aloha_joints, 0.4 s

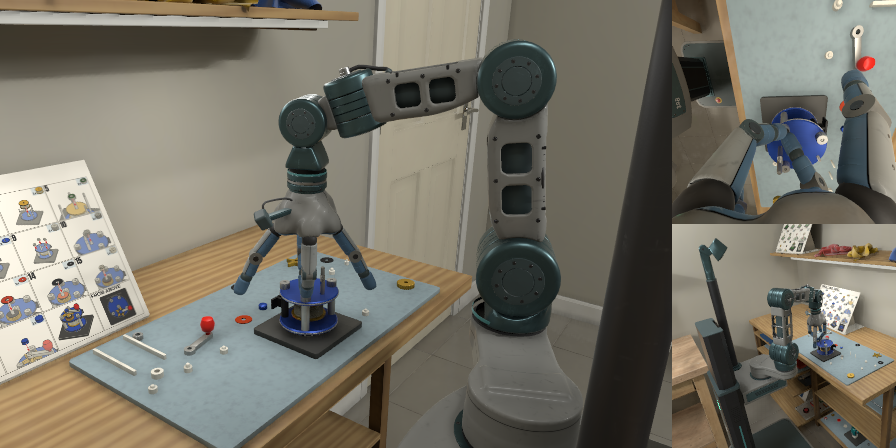R joints 63 -86 -1 112 0 68 69, 424 -28 112, 0 0 -100, 69 -72 0, 0, tips 0 -8 157, 102 0 154, 0 8 157, -103 0 154. Torso joints 521. Base. Camera -105 641 507, 55 -77 -32, -81 -58 2
[1.101, -1.498, -0.012, 1.959, 0.005, 1.193, 1.196, 0.00, 0.000, -0.008, 0.157, 0.102, 0.000, 0.154, 0.000, 0.008, 0.157, -0.103, 0.000, 0.154, 0.521, 0.000, 0.000, 0.000]

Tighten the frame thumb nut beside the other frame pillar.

[1.094, -1.487, -0.018, 1.967, 0.000, 1.189, 0.623, 0.06, 0.000, -0.014, 0.157, 0.121, 0.000, 0.141, 0.000, 0.015, 0.158, -0.122, 0.000, 0.140, 0.521, 0.000, 0.000, 0.000]
